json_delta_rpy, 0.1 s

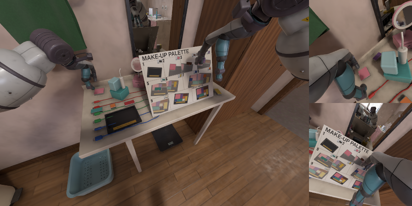R 614 -322 239, 0 0 -100, 100 0 0, 119, tips 21 -14 152, 30 130 154, 6 130 155. L 827 208 100, -1 0 -100, -100 0 1, 39, tips 23 -17 145, 22 -98 145, 8 -54 93. Base. Camera 269 -18 433, 70 -16 -70, -22 -97 0

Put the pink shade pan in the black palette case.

{"left": {"position": {"x": 9.1, "y": 5.8, "z": -9.6}, "grip": 0.32}}
